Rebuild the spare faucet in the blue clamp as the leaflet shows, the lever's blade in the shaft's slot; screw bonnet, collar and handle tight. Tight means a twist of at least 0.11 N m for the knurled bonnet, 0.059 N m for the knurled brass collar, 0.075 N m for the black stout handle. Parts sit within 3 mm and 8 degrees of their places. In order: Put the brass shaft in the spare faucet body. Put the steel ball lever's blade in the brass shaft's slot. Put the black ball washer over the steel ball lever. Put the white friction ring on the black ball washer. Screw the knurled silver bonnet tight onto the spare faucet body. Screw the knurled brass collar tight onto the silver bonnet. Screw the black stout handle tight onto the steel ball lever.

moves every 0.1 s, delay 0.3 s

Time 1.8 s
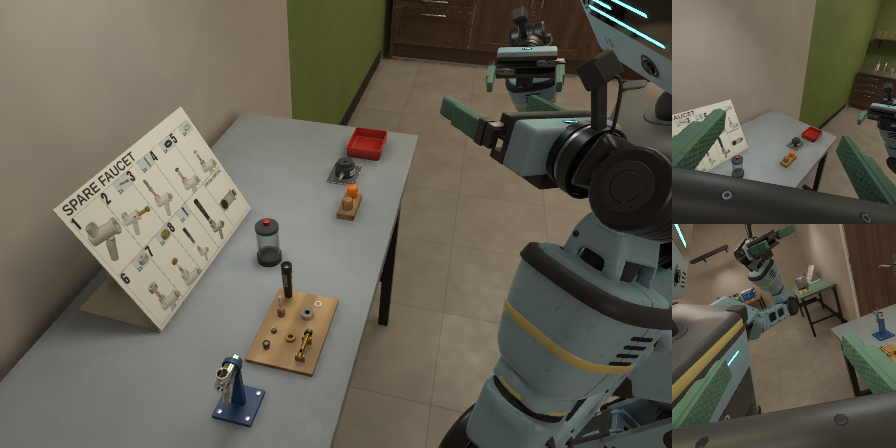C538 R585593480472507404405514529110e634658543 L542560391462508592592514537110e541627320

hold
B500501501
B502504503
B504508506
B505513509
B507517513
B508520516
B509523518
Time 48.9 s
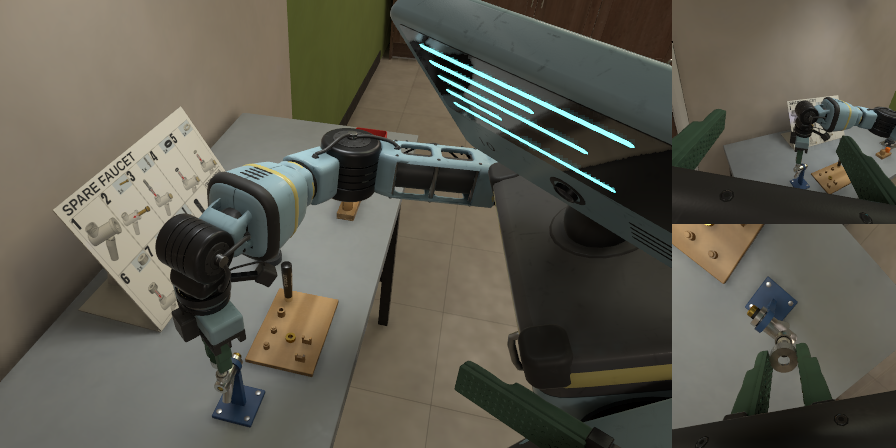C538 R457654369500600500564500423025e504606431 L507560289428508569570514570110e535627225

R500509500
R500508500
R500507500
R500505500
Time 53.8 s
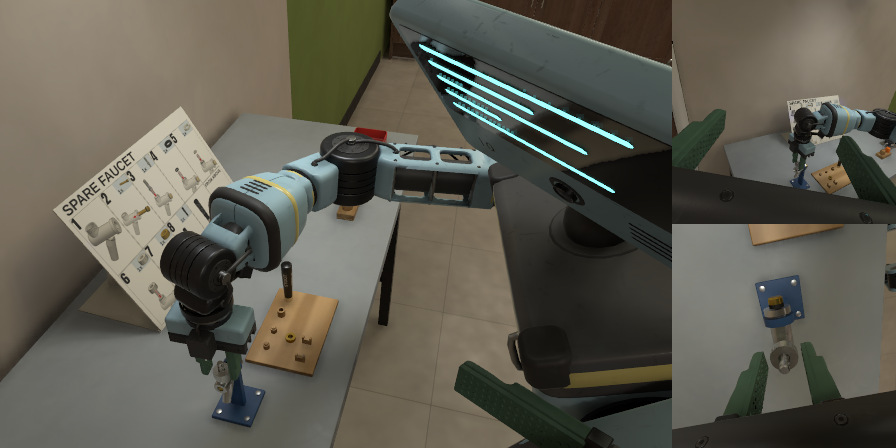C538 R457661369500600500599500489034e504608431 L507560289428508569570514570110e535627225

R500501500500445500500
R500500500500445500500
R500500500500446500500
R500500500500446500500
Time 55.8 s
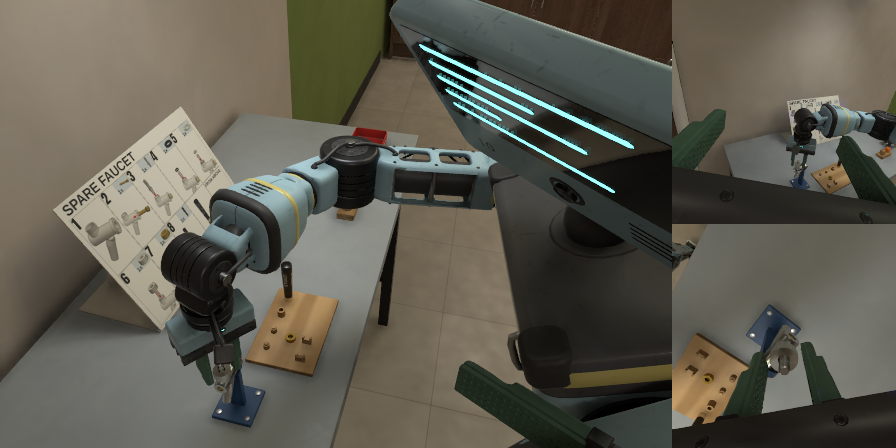C538 R457661369500600500428500430034e504610431 L507560289428508569570514570110e535627224

R500500500500445500500
R500500500500446500500
R500500500500450500500
R500501500500468500500
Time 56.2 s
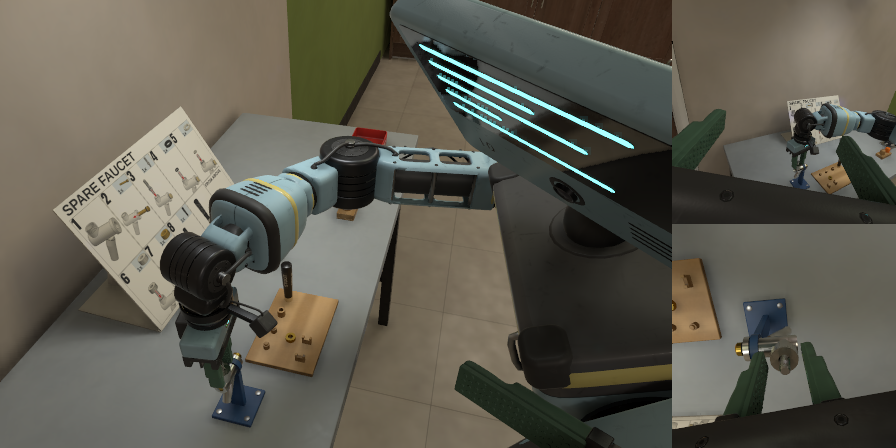C538 R457661369501600500500500400034e503610431 L507560289428508569570514570110e535627224

hold
R500500500
R500500500500500500466
hold
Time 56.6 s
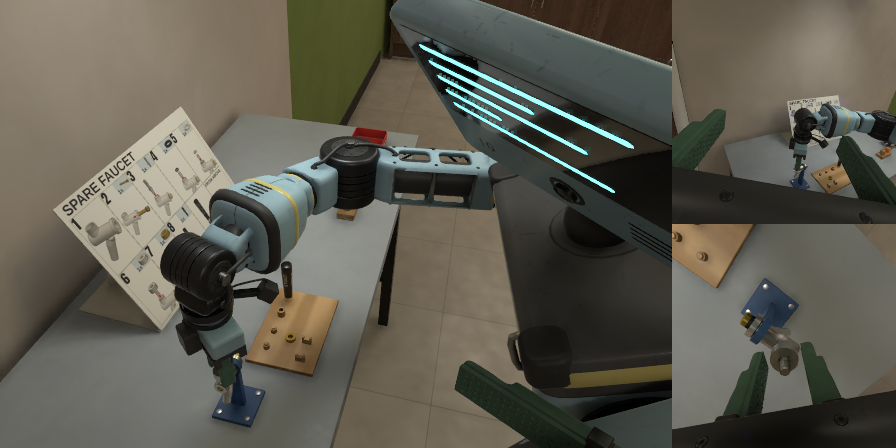C538 R457661369500600500563500422034e504610431 L507560289428508569570514570110e535627224

R500500500
hold
R500500500500504500500
R500500500500523500500
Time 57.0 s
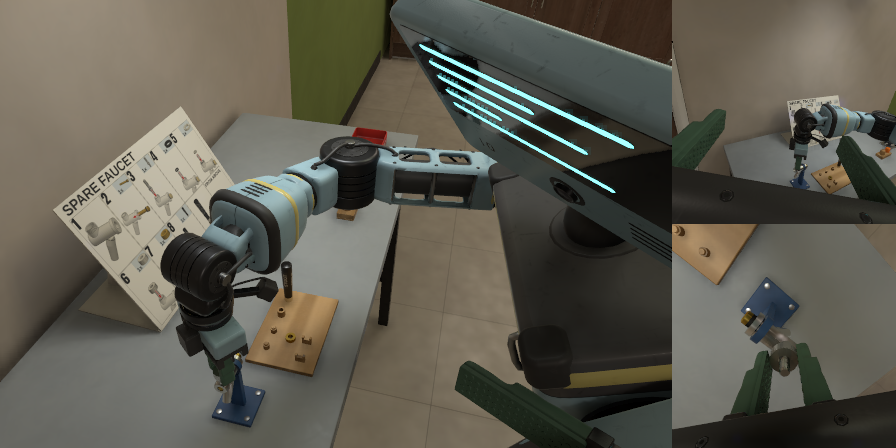C538 R457661369500600500564500423025e504610431 L508560289428508569570514570110e535627224

R500500500500543500500
R500500500500552500500
R500500500500553500500
R500500500500554500500
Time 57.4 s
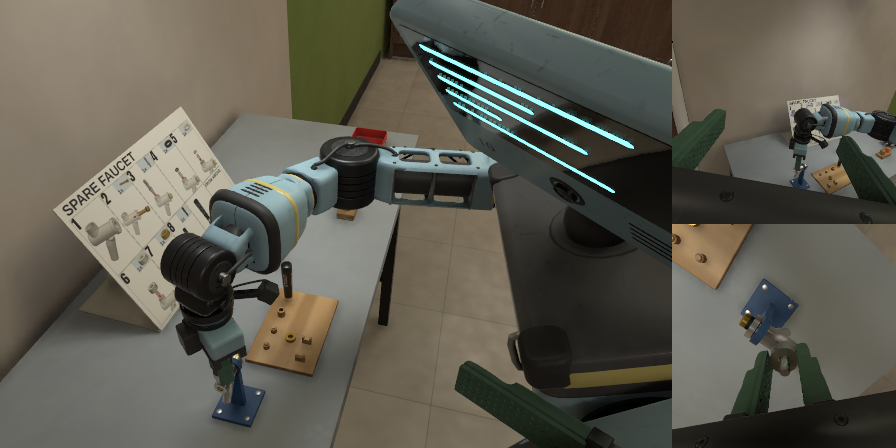C538 R457661369500600500553500415025e503610431 L507560289428508569570514570110e535627224

R500500500500554500500
R500500500500555500500
R500500500500555500500
R500500500500554500500
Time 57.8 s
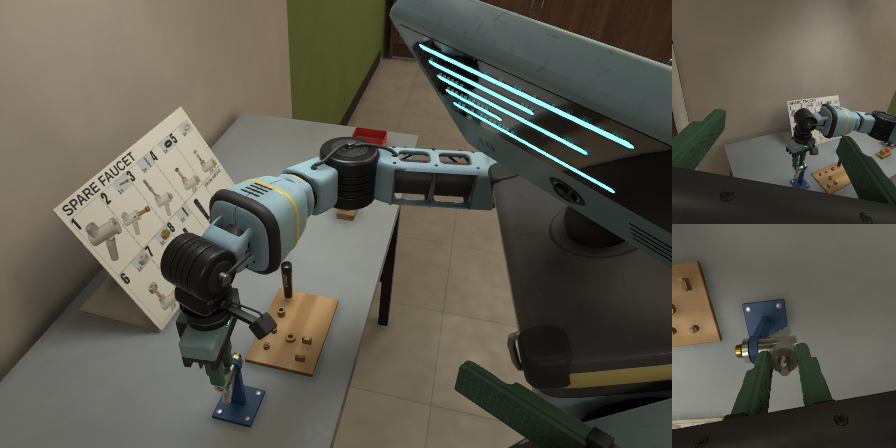C538 R457661369500600500477500403025e503610431 L507560289428508569570514570110e535627224

R500500500500554500500
R500500500500554500500
R500500500500555500500e500496500
R500500500500554500500
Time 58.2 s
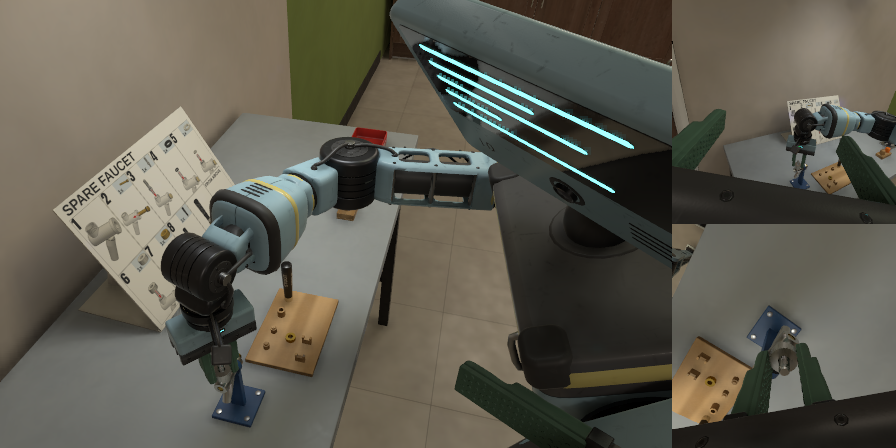C538 R457661369500600500414500449025e503610431 L507560289428508569570514570110e535627224

R500500500500554500500
R500500500500554500500
R500500500500554500500
R500500500500554500500
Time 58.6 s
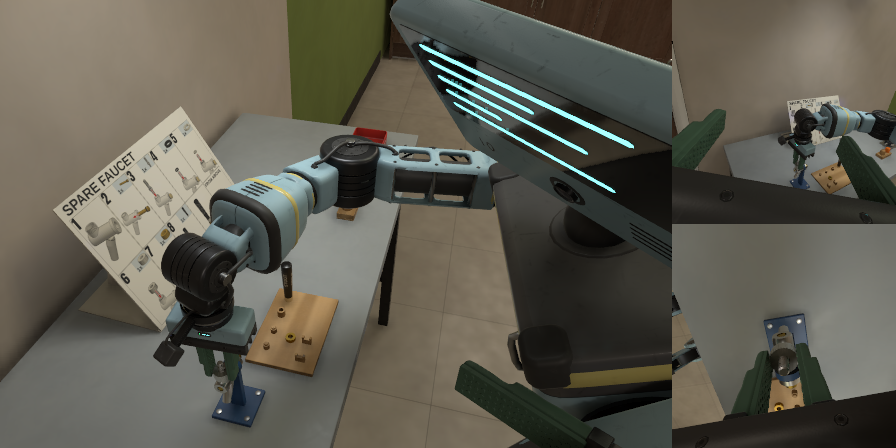C538 R457662369500600500404500527025e504609431 L508560289428508569570514570110e535627225

R500500500500555500500
R500500500500554500500
R500500500500554500500
R500500500500555500500
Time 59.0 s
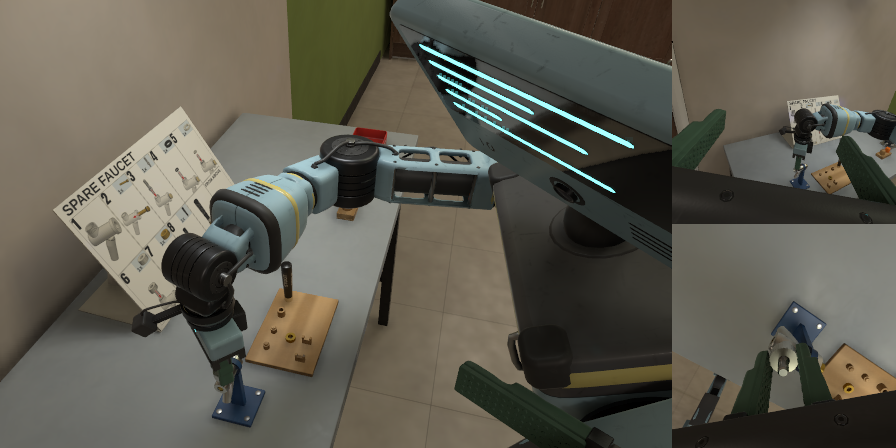C538 R457662369500600500453500588025e504609431 L507560289428508569570514570110e535627225

R500500500500554500500
R500500500500554500500
R500500500500554500500
R500500500500555500500
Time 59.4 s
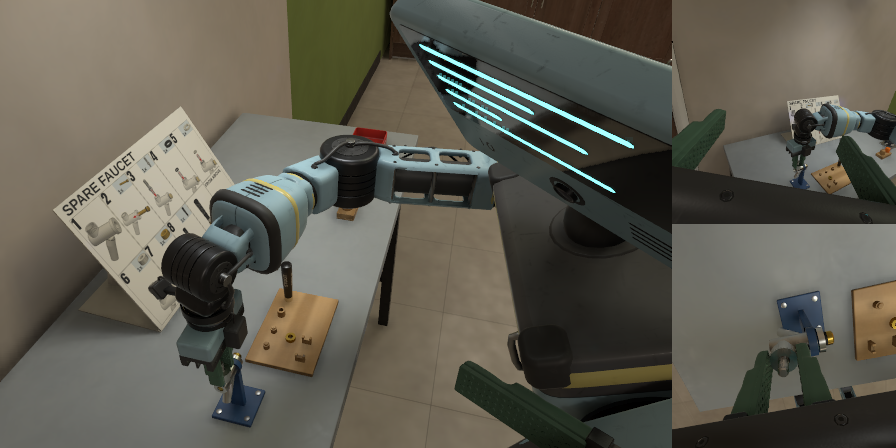C538 R457662369500600500532500595025e504609431 L507560289428508569570514570110e535627225

R500500500500555500500
R500500500500554500500
R500500500500550500500
R500500500500532500500
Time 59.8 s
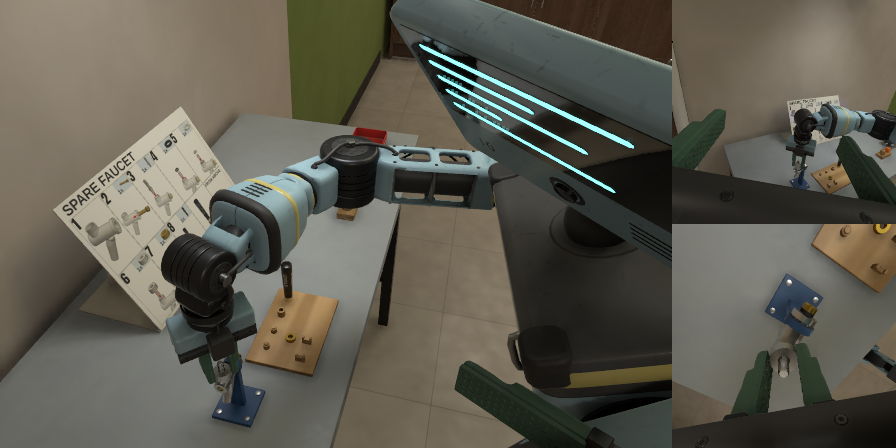C538 R457662369500600500591500542025e504609431 L507560289428508569570514570110e535627225

R500500500500512500500
hold
hold
R500500500500500500514
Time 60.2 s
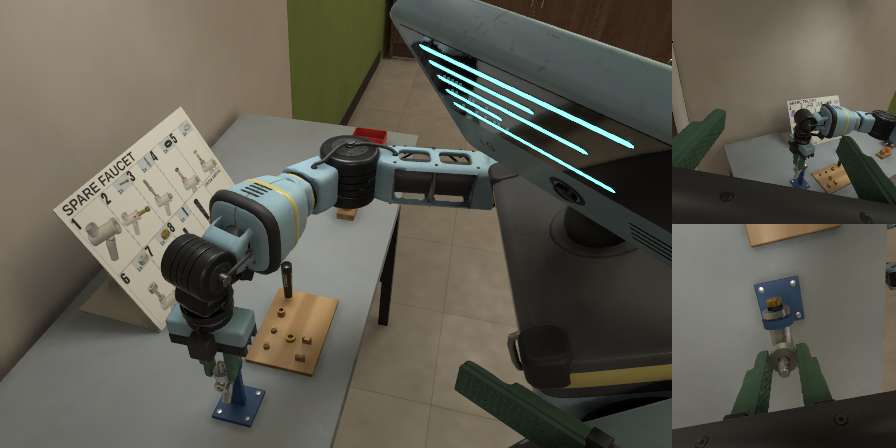C538 R457662369500600500597500477025e504609431 L507560289428508569570514570110e535627225

R500500500500500500509
hold
hold
R500500500500496500500
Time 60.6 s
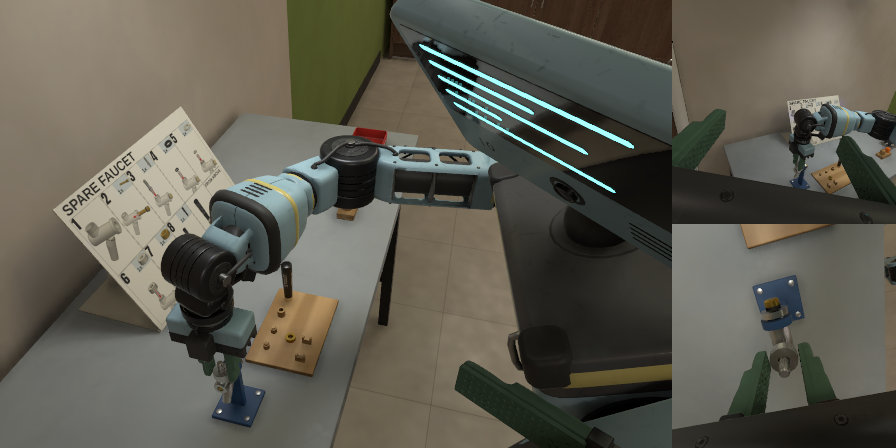C538 R457662369500600500597500475036e504609431 L507560289428508569570514570110e535627225

R500500500500477500500
R500500500500457500500
R500500500500448500500
R500500500500446500500
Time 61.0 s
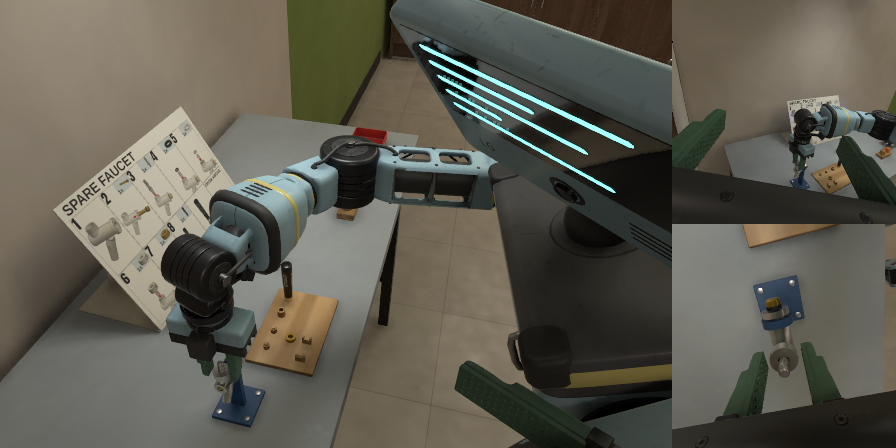C538 R457662369500600500598500481034e504609431 L507560289428508569570514570110e535627225

R500500500500446500500
R500500500500446500500
R500500500500446500500
R500500500500446500500
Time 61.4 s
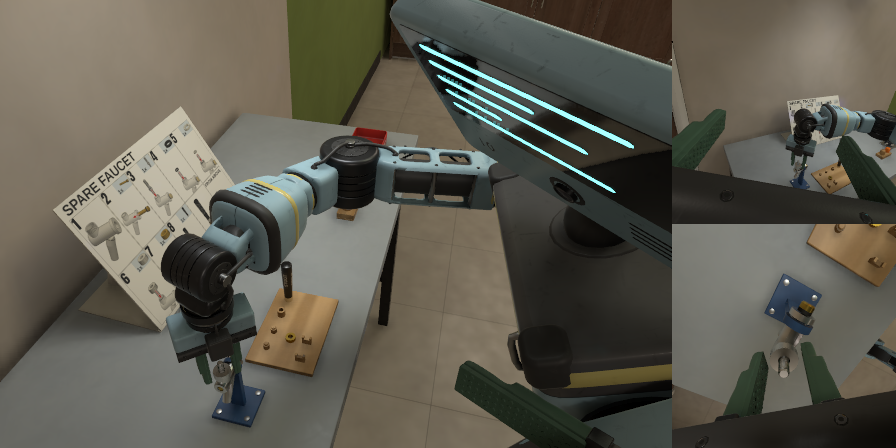C538 R457662369500600500584500555034e504609431 L507560289428508569570514570110e535627225

R500500500500446500500
R500500500500446500500
R500500500500446500500
R500500500500445500500
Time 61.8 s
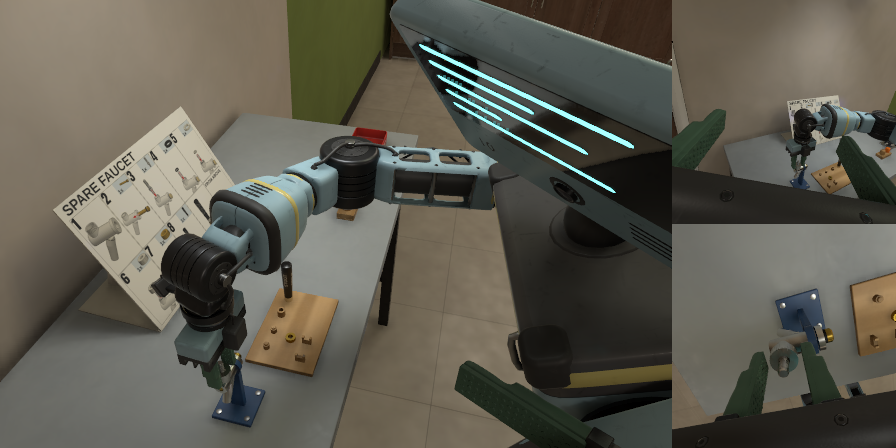C538 R457662369500600501518499598034e504610431 L507560289428508569570514570110e535627225

R500500500500446500500
R500500500500446500500
R500500500500446499500
R500500500500446499500
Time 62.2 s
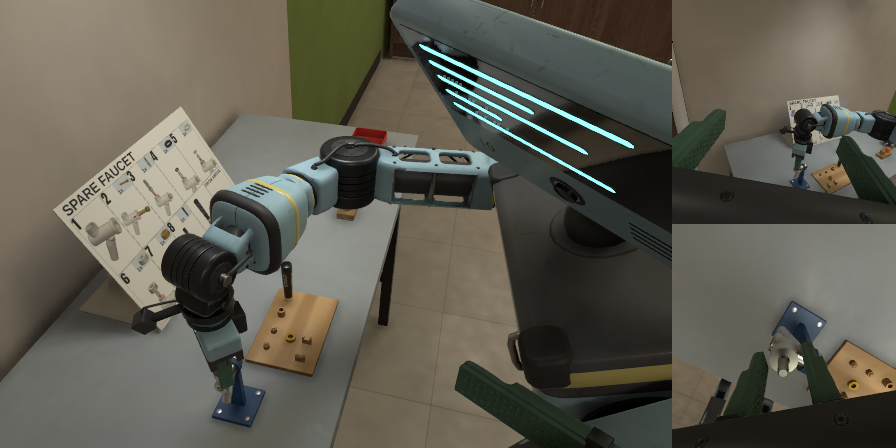C538 R457662369500600501442500581034e504610431 L507560289428508569570514570110e535627225

R500500500500446500500
R500500500500445500500
R500500500500445500500
R500500500500446500500
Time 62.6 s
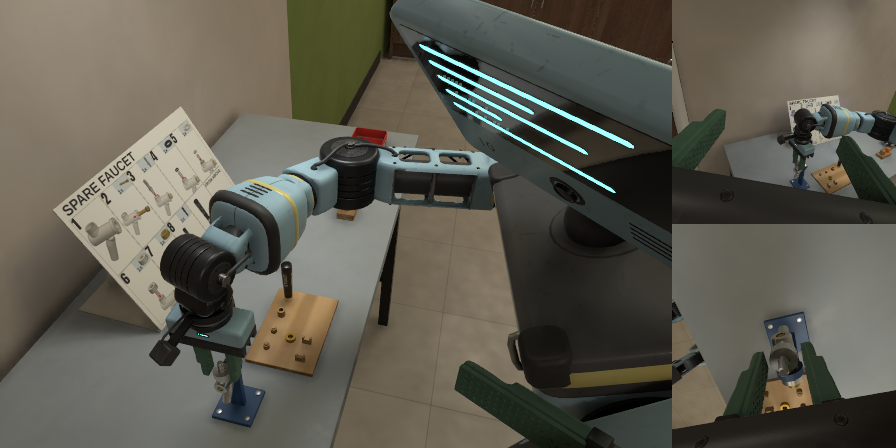C538 R457662369501600501401501514034e503610431 L507560289428508569570514570110e535627225

R500500500500446500500
R500500500500446500500
R500500500500446499500
R500500500500446499500
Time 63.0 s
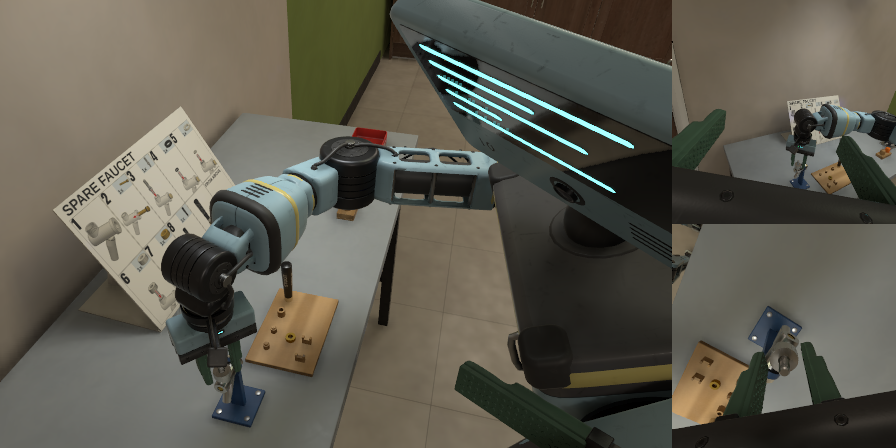C538 R457662369500600501421500438034e504610431 L507560289428508569570514570110e535627225

R500500500500446500500
R500500500500446500500
R500500500500445500500
R500500500500449500500
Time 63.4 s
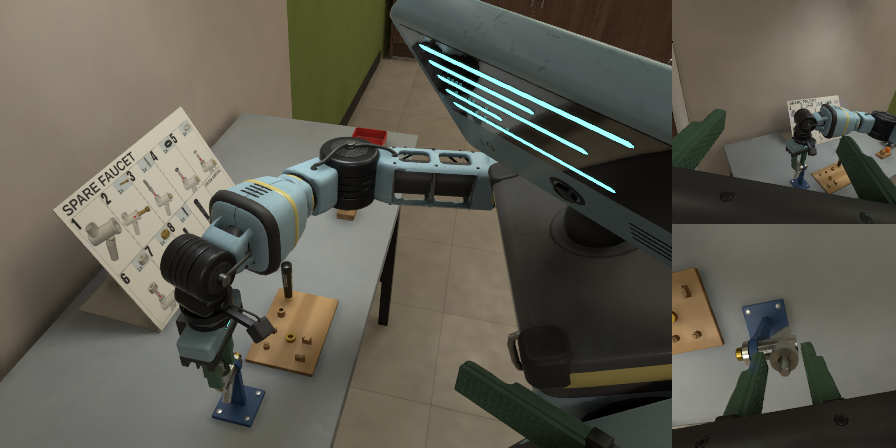C538 R457662369501600501490501400034e503610431 L507560289428508569570514570110e535627225

R500500500500468500500
hold
hold
R500500500500500500466
